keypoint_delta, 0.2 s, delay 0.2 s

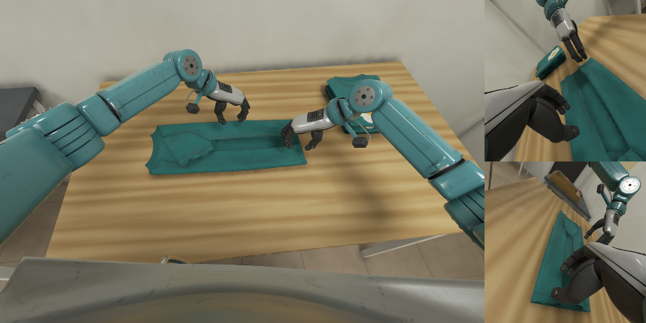R 163 526 364, 0 100 0, -97 0 25, 36, tips 15 21 124, 21 72 125, 4 73 125. L -31 518 455, 0 100 0, -96 0 -28, 36, tips 15 -21 125, 21 -73 125, 4 -73 126. Base. Camera 1401, 0 86 51, 100 0 0

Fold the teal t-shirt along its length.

R502504487497500508503500490t500500499i500500500m500500500 L514500516496499499505500500t500500500i500500500m500500500
